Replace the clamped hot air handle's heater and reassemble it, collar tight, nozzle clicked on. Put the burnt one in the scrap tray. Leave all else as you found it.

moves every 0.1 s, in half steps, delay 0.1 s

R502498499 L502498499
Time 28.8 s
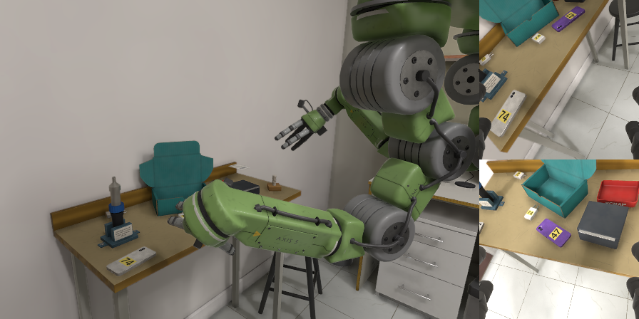C515 R540553513427567513538523589126t518426647i518574647m482574647r482426647e624550451 L480580403484554583590543489126t518574647i518426647m482426647r482574647e561563376

B503502502
B512506507
B524512515
L493504502 B535518522
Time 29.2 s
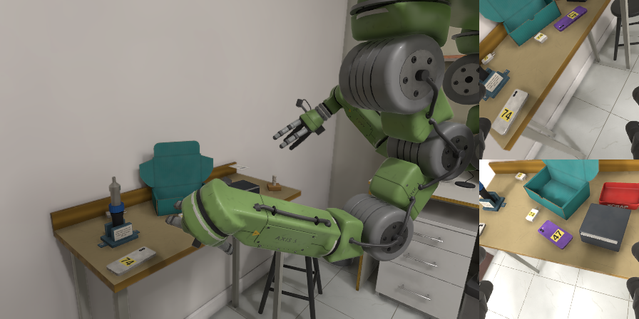C515 R537552513427567512537523590126t518426647i518574647m482574647r482426647e622550452 L478580403483554583590543491126t518574647i518426647m482426647r482574647e560563376

B544523528
B550527532
B554529534
B554529535
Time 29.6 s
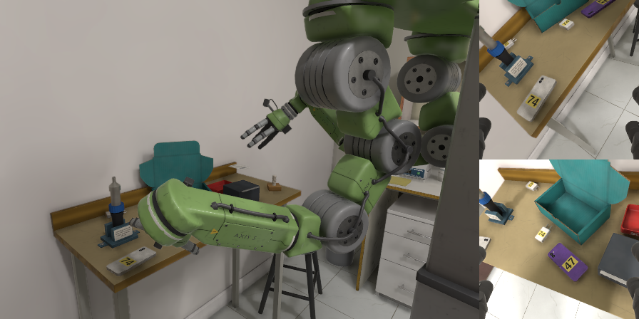C515 R501553517426567505528524593126t518426647i518574647m482574647r482426647e591550464 L453581401475554580590543499126t518574647i518426647m482426647r482574647e537563383

B552528534
B548526531
B541522526
B532517520
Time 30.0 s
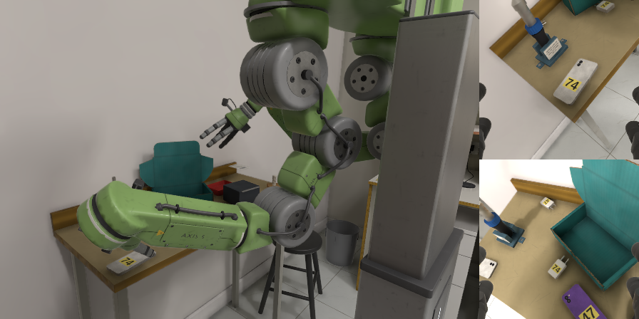C515 R471553516426568499520523595126t518426647i518574647m482574647r482426647e569550470 L433581397468554578590543507126t518574647i518426647m482426647r482574647e521563386

B521511513
B510504506
hold
hold
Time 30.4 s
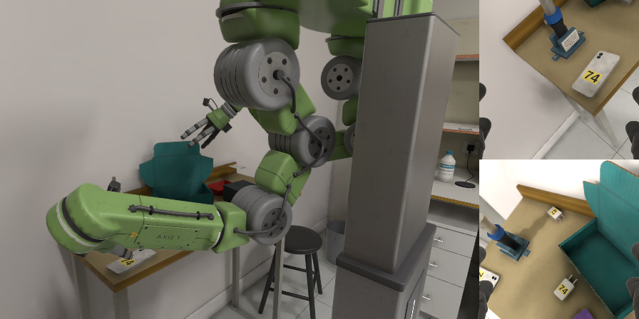C515 R459553515426568497517523596126t518426647i518574647m482574647r482426647e556550474 L425581395466554577590542510126t518574647i518426647m482426647r482574647e511563387

hold
hold
hold
hold
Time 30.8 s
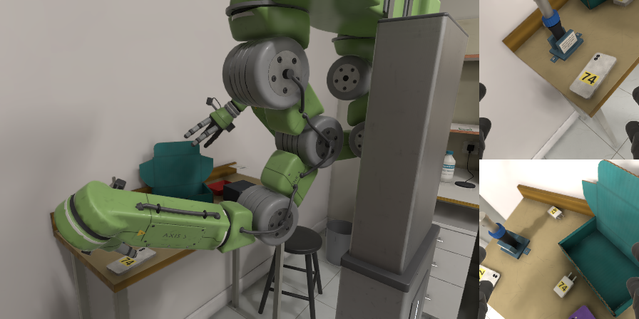C515 R460553515426567496517524596126t518426647i518574647m482574647r482426647e556550474 L427580395466554577590543510126t518574647i518426647m482426647r482574647e511563387

hold
hold
hold
R504480499t500505500i500495500m500495500r500505500 L493494494491508512500t500495500i500505500m500505500r500495500
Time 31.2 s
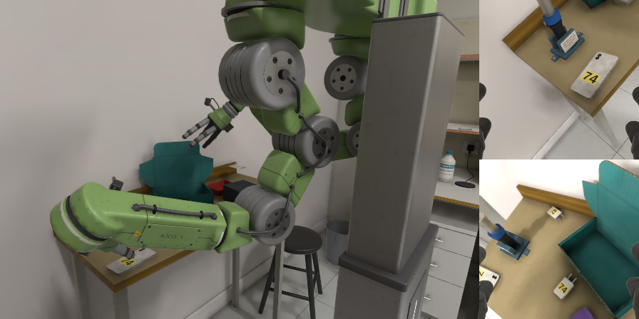C515 R460553515426567497517523596126t518426647i518574647m482574647r482426647e556550474 L426580395466554577590543510126t518574647i518426647m482426647r482574647e511563387

R500460500500502498500t500510500i500490500m500490500r500510500 L479490486481520526500t500489500i500511500m500511500r500489500
R498436500501504496500t500511500i500489500m500489500r500511500e472478520 L466484479473532541500t500488500i500512500m500512500r500488500e481500487
R499420496503504495500t500509500i500489500m500489500r500511500 L459482475465540551500t500491500i500511500m500511500r500489500
R499414489507508489500t500507500i500489500m500489500r500511500 L459478482459544556500t500494500i500511500m500511500r500489500
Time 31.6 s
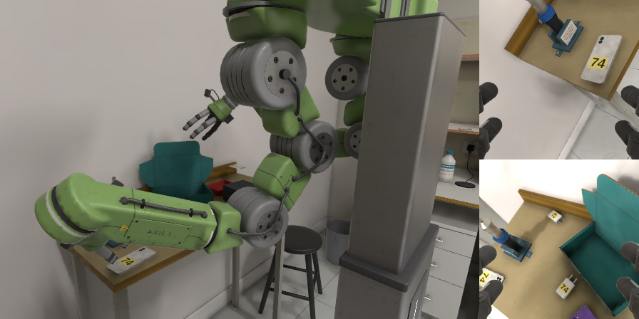C515 R460543515427569498519523596109t518437647i518562647m482562647r482438647e553547476 L421578392466557574578562488108t518562647i518438647m482438647r482562647e507563384

R495430480508512485500t500505500i500489500m500489500r500511500 L465478493459546556500t500495500i500511500m500511500r500489500
R491490471510516484500t500505500i500489500m500489500r500511500 L476476513459548556500t500495500i500511500m500511500r500489500
R487552468510516484500t500506500i500489500m500489500r500511500 L484478531459552556500t500493500i500511500m500511500r500489500
R488586466510514486500t500508500i500489500m500489500r500511500 L492476548460554554500t500492500i500511500m500511500r500489500
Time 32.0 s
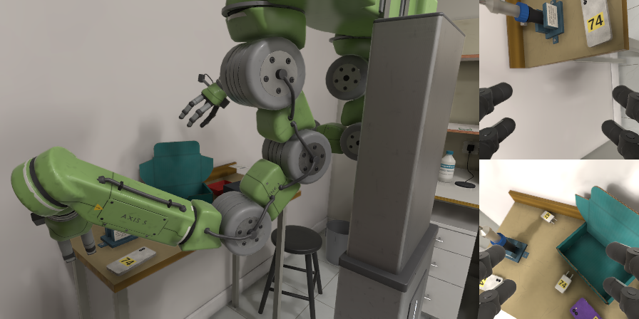C515 R458538510437577511531513594085t518446647i518547647m482547647r482453647e547541474 L413574393466566567530575442085t518554647i518453647m482453647r482547647e498565380

R489590468509514488500t500509500i500489500m500489500r500511500 L496476557458554551500t500491500i500511500m500511500r500489500
R489588470509514488500t500509500i500489500m500489500r500511500 L499476562459554549500t500491500i500505500m500505500r500495500
R490580473509512488500t500509500i500488500m500488500r500512500 L498478564461556550500t500491500i500504500m500504500r500495500
R493562478506510491500t500508500i500488500m500488500r500512500 L498478564461558548500t500492500
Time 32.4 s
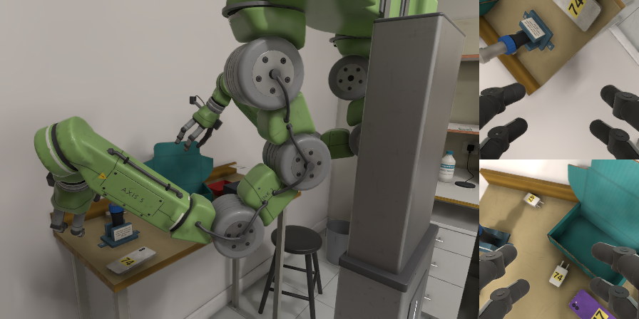C515 R455555505445581521540504591063t518456647i518536647m482536647r482465647e549547469 L412570404466572561483559421066t518543647i518462647m482462647r482538647e497567381

R496544484505506495500t500510500i500494500m500494500r500506500 L499478562460558546500t500498500i500509499m500509499r500491499
R498522491t500512499i500496499m500496499r500504499 L499476562460560544500t500488498i500522495m500522495r500478495
R503506497t500505499i500497499m500497499r500503499 L498476564460560544500t500498500i500502500m500502500r500499500
Rt500508498i500485496m500485496r500515496e473538508 L498476564461562542500i500492501m500492501r500508501e451508523
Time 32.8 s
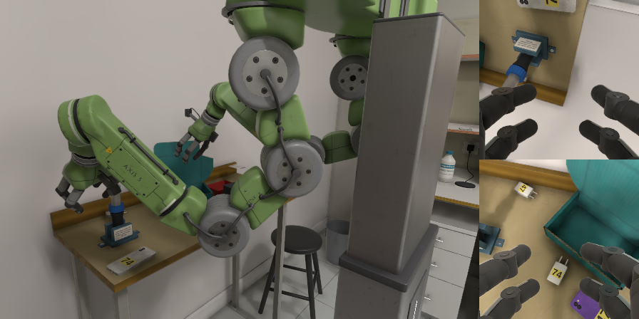C515 R454563502448582525544500590041t518469647i518527647m482527647r482473647e550551466 L411566417466577554434522428041t518533646i518476645m482476645r482524645e492568384

Rt500502500i500499500m500499500r500501500 L499476562459564539500t500503500i500488502m500488502e454500528
Rt500504501e471538509 L497476561460564537500t500501500e468480529
R502500500500502500500 L498478564460564535500
Re471542509 L500478564460566535500e485464533
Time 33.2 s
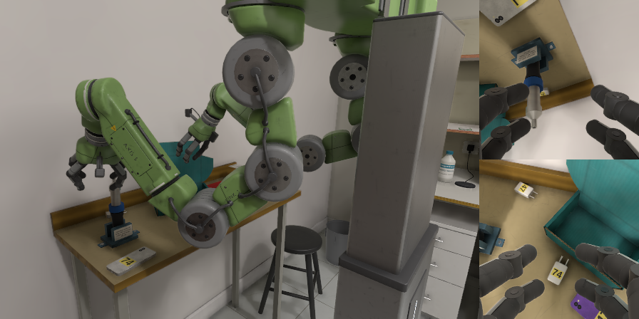C515 R454563502448582525544500590034t518473647i518523646m482523646r482477646e550551466 L411561431467582546408482466055t518536647i518465647m482465647r482535646e484566389

L499476562461568533500e486460532
L499476562461568531500
L499476562461568531500
R502500499 L499478562462570528500
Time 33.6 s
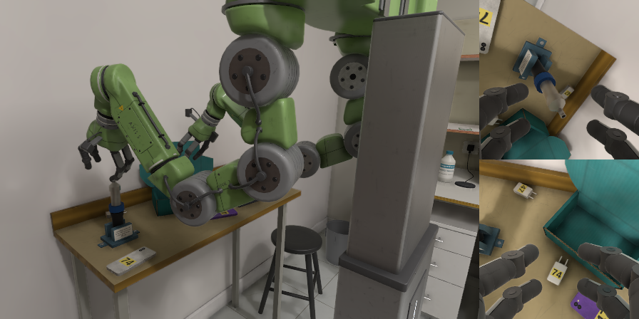C515 R454563503448582526544500590034t518475647i518525646m482525646r482475646e547556467 L410557444467587537412457522055t518536647i518464647m482464647r482535646e479559397

L499476562463570526500
L499476562463570526500
L500480558464566522500
L501482546471552517500
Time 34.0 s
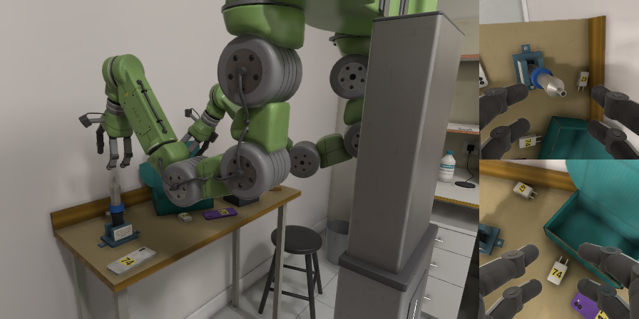C515 R454563502448582526544500590034t518475647i518525646m482525646r482475646e547556467 L409553457468590529445457572055t518536647i518464647m482464647r482535646e473554407

L500486531481538512500
L502492515490520506500
hold
L502498499
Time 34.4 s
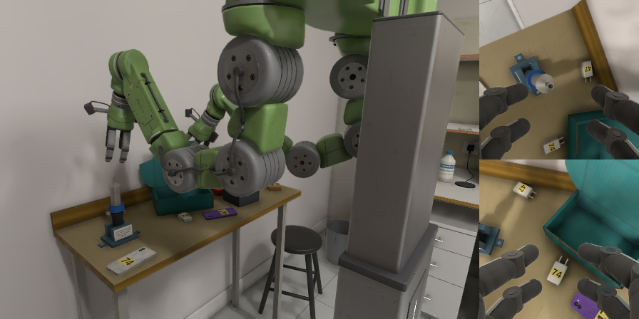C515 R454563503448582526544500590034t518475647i518525646m482525646r482475646e547556467 L409551463468591525467465588055t518536647i518464647m482464647r482535646e472548413

hold
hold
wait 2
R504498499 L505496497
hold
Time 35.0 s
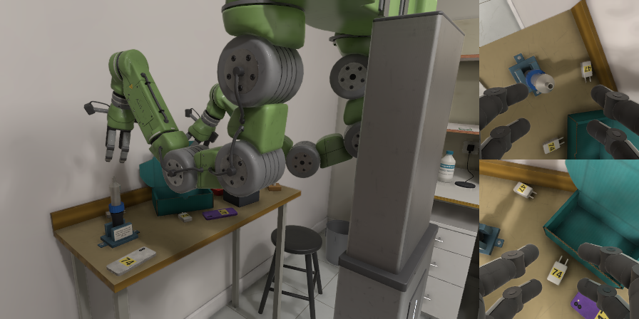C515 R454563502448582526544500590034t518475647i518525646m482525646r482475646e547556467 L409551463468591525467464587055t518536647i518464647m482464647r482535646e472548413

hold
hold
hold
L500506502497504497500t500499500i500502500m500502500r500499500
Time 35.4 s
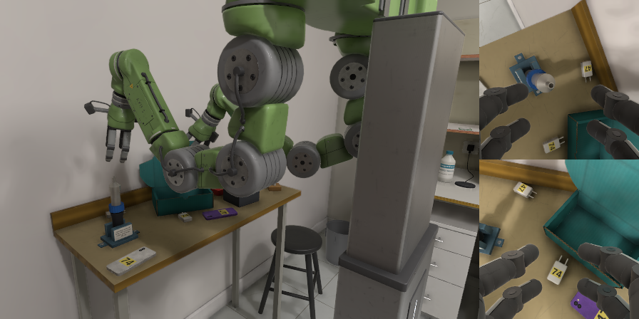C515 R454563502448582526544500590034t518475647i518525646m482525646r482475646e547556467 L409551462468591525467464587055t518536647i518464647m482464647r482535646e472548413

L497514503491508494500t500492498i500511498m500511498r500489498
L492522506484512488500t500498500i500502500m500502500r500498500
L490528508481514485500t500494499i500508499m500508499r500492499
L489532510480516483500t500501501i500497501m500497501r500503501
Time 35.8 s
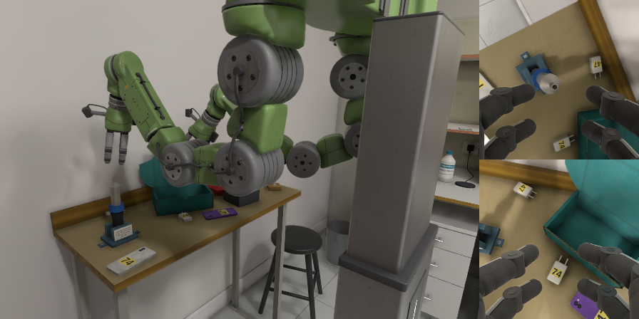C515 R454563502448582526544500590034t518475647i518525646m482525646r482475646e547556467 L408555463476595519471474592046t518532646i518470646m482470646r482530646e471545414

L489536510480518481500
L489536510480518481500
L490538508482518481500
L494550507485522484500e477488519
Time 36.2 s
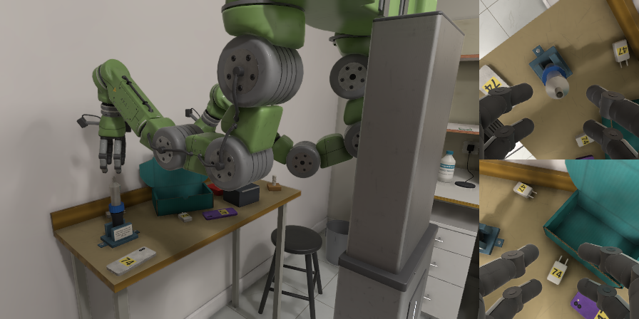C515 R454563502448582526544500590034t518475647i518525646m482525646r482475646e547556467 L406563465491599506480492598048t518532647i518468647m482468647r482532647e466537418

L495566505489526487500e483510512
L500576502494528492500
L500574500498526500500
L502560499501520502500
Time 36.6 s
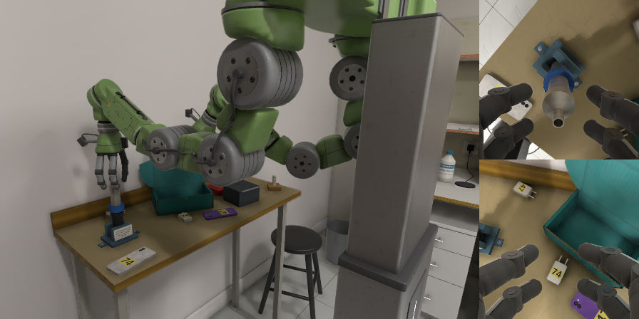C515 R454563502448582526544500590034t518475647i518525646m482525646r482475646e547556467 L404577466501600499499501600048t518532647i518468647m482468647r482532647e462538421

L502542499501514502500
L502520499500508500500
L504506499
hold
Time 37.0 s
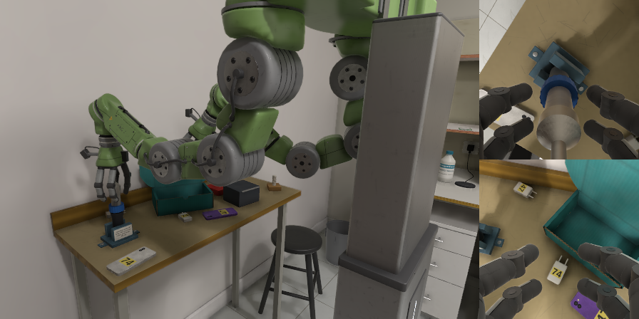C515 R454563502448582526544500590034t518475647i518525646m482525646r482475646e547556467 L404585466500600500508500600048t518532647i518468647m482468647r482532647e462546421

hold
L502512499501498502500t500497500i500503500m500503500r500497500
L502526499502496500500t500495500i500505500m500505500r500495500
L502534499500494500500t500495500i500505500m500505500r500495500
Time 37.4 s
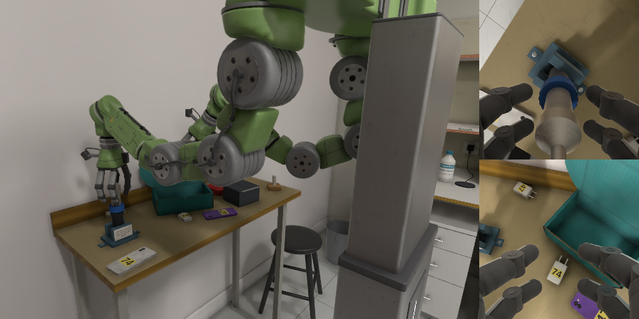C515 R454563502448582526544500590034t518475647i518525646m482525646r482475646e547556467 L405587466500600500507500600045t518530647i518469647m482469647r482531647e463547420

L502530499t500495500i500505500m500505500r500495500
L502522499500496500500t500495500i500505500m500505500r500495500
L502512499t500495500i500505500m500505500r500495500
Lt500495500i500505500m500505500r500495500
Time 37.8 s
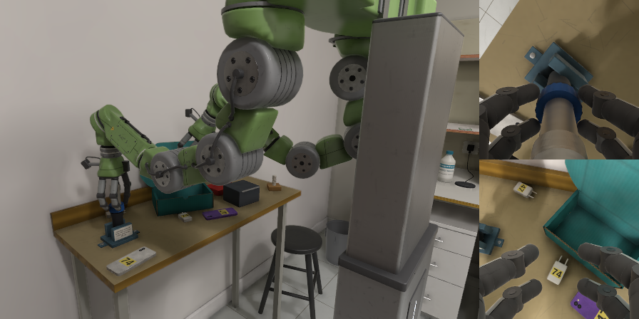C515 R454563502448582526544500590034t518475647i518525646m482525646r482475646e547556467 L404593466500600500504500600032t518524647i518475647m482475647r482525647e463551420

L502500499500498502500t500495500i500505500m500505500r500495500
L502498499t500499500i500505500m500505500r500498500
L502498499500496500500t500493498i500510497m500510497r500490497
Lt500479491i500529487m500529487r500471487
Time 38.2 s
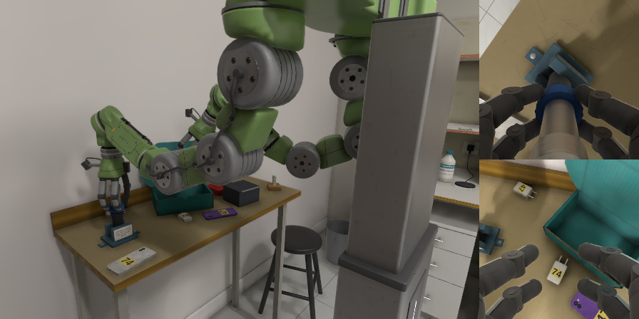C515 R454563502448582526544500590034t518475647i518525646m482525646r482475646e547556467 L405593466500600500502500600026t518521647i518479647m482480647r482522647e463552420

L502498500500494500500t500467482i500543473m500543473r500456473
L502496500500474500500t500465479i500545469m500546469r500453469
L502496499502448500500r500455470
L502496499502420500500t499468481
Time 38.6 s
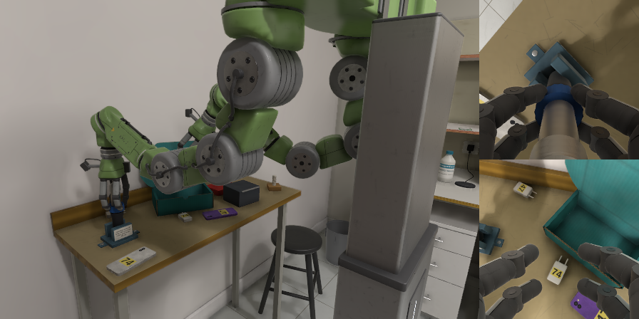C515 R454563502448582526544500590034t518475647i518525646m482525646r482475646e547556467 L405594466500600500490500599019t520517645i518482646m482481646r482518645e463551420

L502496499500400500500
L502496500500390500500i500545470
L502494500502390500500
L502494499501390502500
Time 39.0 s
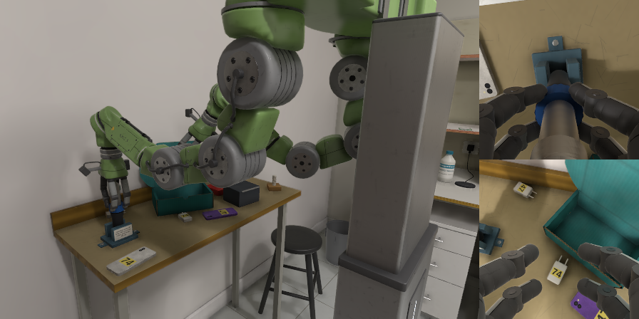C515 R454563502448582526544500590034t518475647i518525646m482525646r482475646e547556467 L405594466500600500421500561018t521516645i518482646m482482646r482519645e464548419

L502496500500390502500
L502496500500390500500
L502496500500390500500
L502496500500390500500
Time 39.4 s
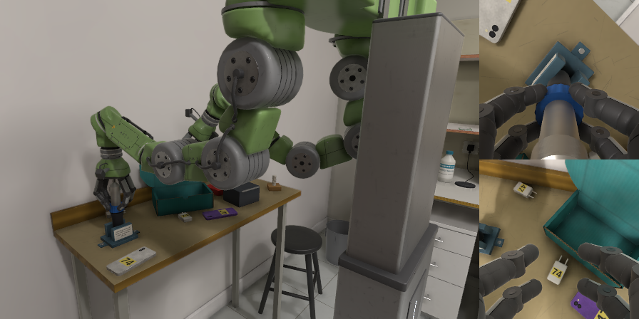C515 R454563502448582526544500590034t518475647i518525646m482525646r482475646e547556467 L405594466500600500401500485018t521516645i518482646m482482646r482519645e464544419

L502496499500390500500
L502496499500390500500
L502496499500392502500
L502496500500390500500
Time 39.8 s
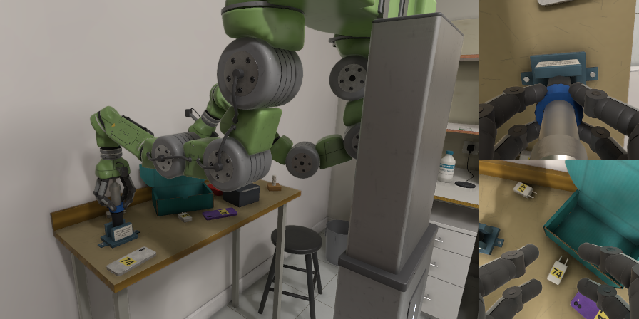C515 R454563502448582526544500590034t518475647i518525646m482525646r482475646e547556467 L405594466500600500442500419018t521516645i518482646m482482646r482519645e465541418

L502496500500390500500
L502496499500390500500
L502496499500392500500
L502496499500392500500
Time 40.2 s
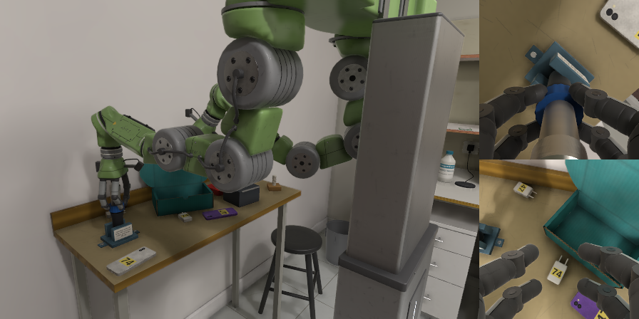C515 R454563502448582526544500590034t518475647i518525646m482525646r482475646e547556467 L405594466499600500508500400018t521516645i518482646m482482646r482519645e465538418

L502496499500390500500
L502496499500390498500
L502496499502392499500
L502496499500390500500
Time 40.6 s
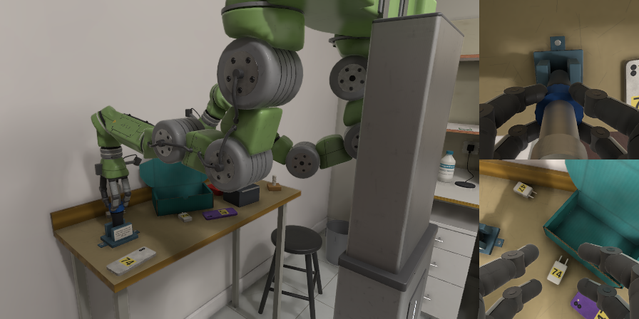C515 R454563502448582526544500590034t518475647i518525646m482525646r482475646e547556467 L405594466500600500577500436018t521516645i518482646m482482646r482519645e466533418

L502496499500390500500
L502496499500392500500
L502496499502390500500
L502496499502390500500
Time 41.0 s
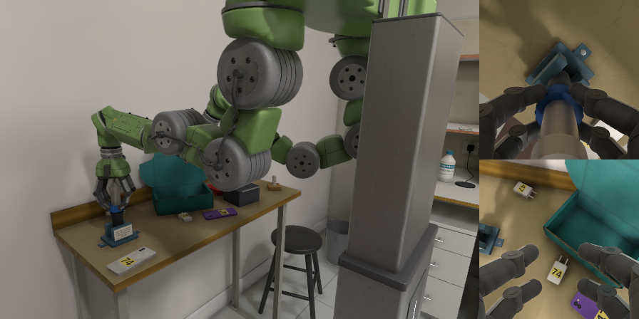C515 R454563502448582526544500590034t518475647i518525646m482525646r482475646e547556467 L405593466500600500598500520018t521516645i518482646m482482646r482519645e466527418

L502496499502390500500
L502496500502390500500
L502496500502394500500
L502496500502408500500
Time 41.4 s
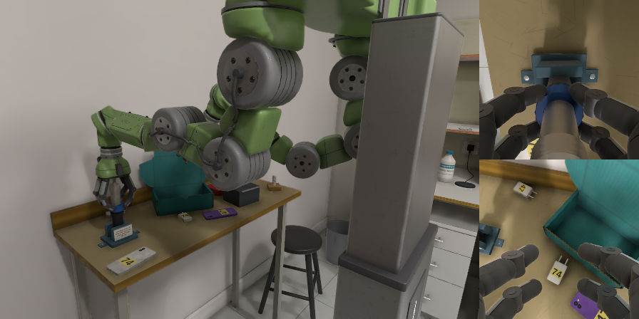C515 R454563502448582526544500590034t518475647i518525646m482525646r482475646e547556467 L405593466500600500562500579018t521516645i518482646m482482646r482519645e466527418

L502496500500428500500
L502496500500460500500
L502496500502486500500
hold
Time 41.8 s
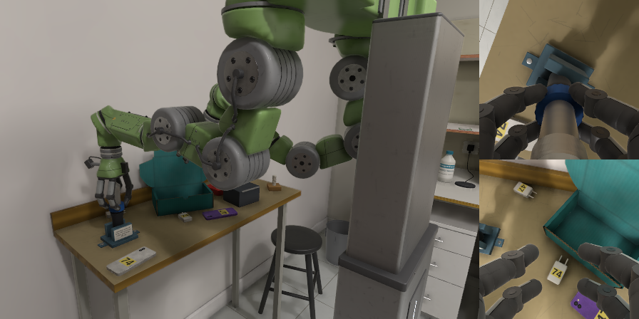C515 R454563502448582526544500590034t518475647i518525646m482525646r482475646e547556467 L405593466500600500524500597018t521516645i518482646m482482646r482519645e465526418

hold
Lt498473485i500541474m500541474r500459474e500506502
L502496500500502502500t498487494i500524489m500523489r500476489
L502496499500504502500t499506500i500499499m500499499r500500499
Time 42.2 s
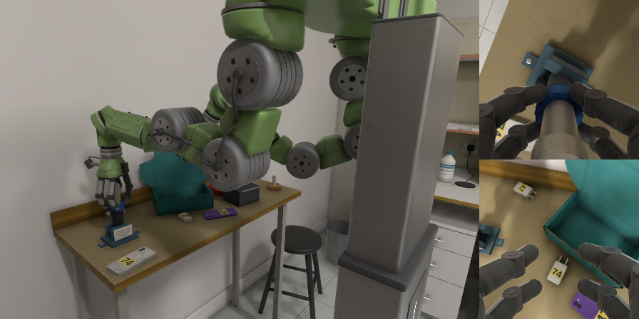C515 R454563502448582526544500590034t518475647i518525646m482525646r482475646e547556467 L405593466500600500524500597018t521516645i518482646m482482646r482519645e465527418

Lt499513502i500490501m500490501r500510501
L502496500502502500500t499512502i500489501m500489501r500511501
L502496500500506500500t498509501i500490501m500489501r500510501
L502500499500526500500t498502500i500496500m500496500r500504500
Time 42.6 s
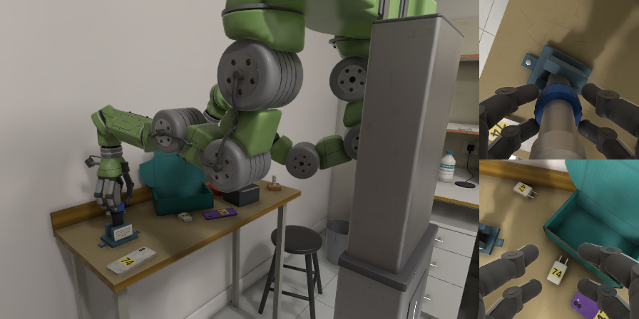C515 R454563502448582526544500590034t518475647i518525646m482525646r482475646e547556467 L405593466499600500527500596043t519530647i518471647m482471647r482529647e466527418

L503500497500552500500i500499500r500499500
L503500497500578500500t500499500i500501500m500501500r500498500
L502498499500598500500m500501500
L502498499500608500500i500501500
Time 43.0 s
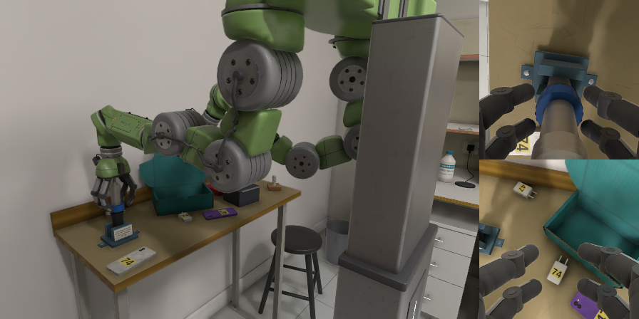C515 R454563502448582526544500590034t518475647i518525646m482525646r482475646e547556467 L404593466500600500564500577043t518529647i518470647m482470646r482529646e466529418

L502500499500610500500
L502500499500608502500
L502498499500608502500
L504498501500610500500
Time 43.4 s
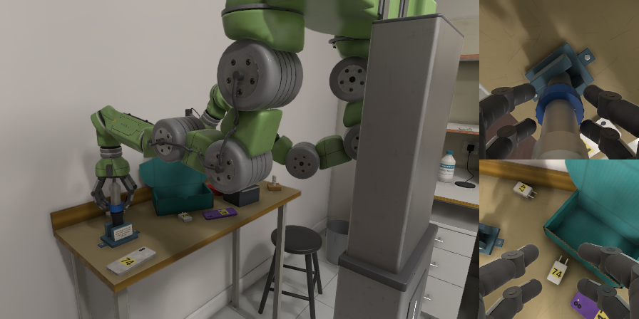C515 R454563502448582526544500590034t518475647i518525646m482525646r482475646e547556467 L404593466499600500600501508042t518529647i518471647m482471646r482529647e466532418

L502498500498610500500
L502498499500610500500
L502498499500608500500
L502498499500608502500
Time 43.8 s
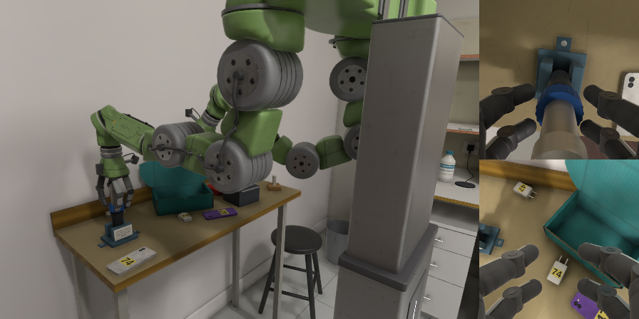C515 R454563502448582526544500590034t518475647i518525646m482525646r482475646e547556467 L405593466500600500575500434042t518529647i518471647m482471646r482529647e465535418

L502498500500610502500
L502498499500610500500
L502498499500608500500
L502498499498608500500
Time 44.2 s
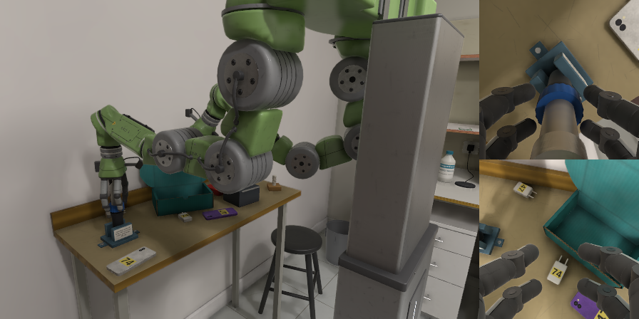C515 R454563502448582526544500590034t518475647i518525646m482525646r482475646e547556467 L405593466500600500505500400042t518529647i518471647m482471646r482529647e465539418

L502498500498610501500
L502498500500610502500
L502500499500608500500
L502500499500608500500
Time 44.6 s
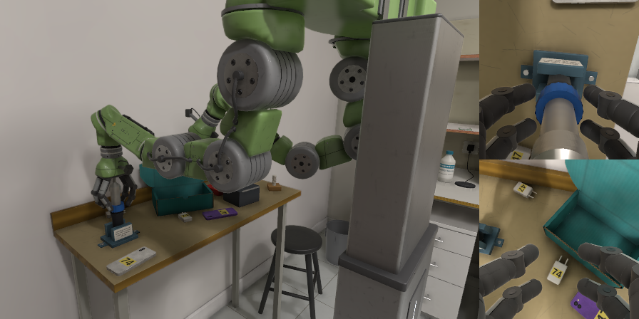C515 R454563502448582526544500590034t518475647i518525646m482525646r482475646e547556467 L405593466499600500432500427042t518529647i518471647m482471646r482529647e465542419

L502498499500608500500
L502498499500608500500
L502498499500610502500
L502498499500610502500
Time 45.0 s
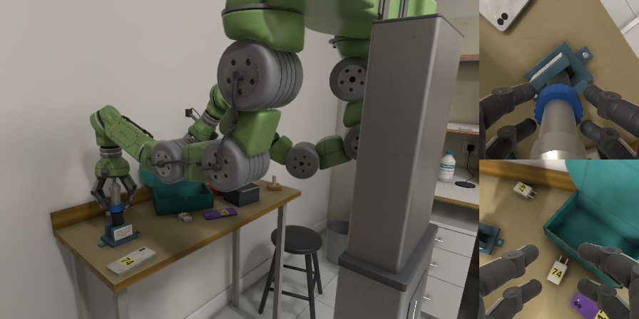C515 R454563502448582526544500590034t518475647i518525646m482525646r482475646e547556467 L404593466500600500400500497042t518529647i518471647m482471646r482529647e464545419

L502498500500608500500
L502498499500608500500
L502498499500610502500
L502498499500610502500
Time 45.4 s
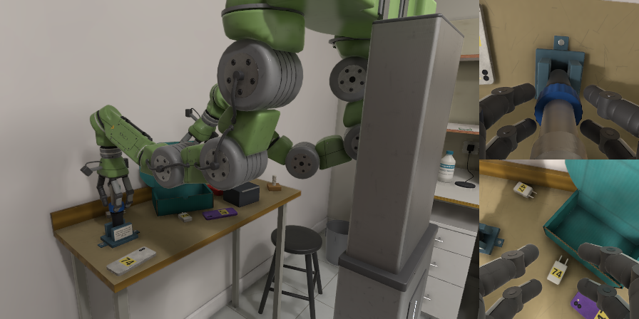C515 R454563502448582526544500590034t518475647i518525646m482525646r482475646e547556467 L404593466500600500428500569042t518529647i518471647m482471646r482529647e464548419

L504498501500606500500
L502498500500590500500
L502498499500570500500
L502498499500542502500
